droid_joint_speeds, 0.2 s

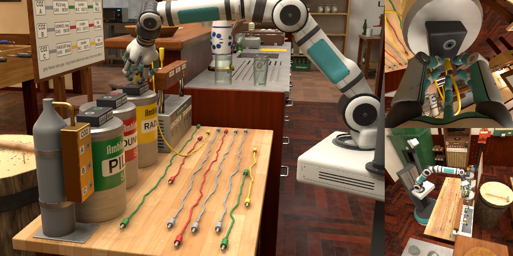R joints -27 33 63 -33 66 63, 754 215 309, 52 -30 -80, 72 -35 60, 38, tips 0 -27 147, 26 -8 146, 16 22 146, -16 22 146, -26 -9 147. Torso joints 513. Base. Camera -281 1355 547, 56 -79 -27, -82 -58 0

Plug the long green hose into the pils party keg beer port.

[-0.04, -0.06, 0.00, 0.00, 0.07, 0.00, 0.71, 0.000, -0.022, 0.000, 0.022, -0.007, 0.000, 0.015, 0.017, 0.003, -0.014, 0.017, 0.001, -0.020, -0.004, 0.003, 0.000, 0.000, 0.000, 0.00]
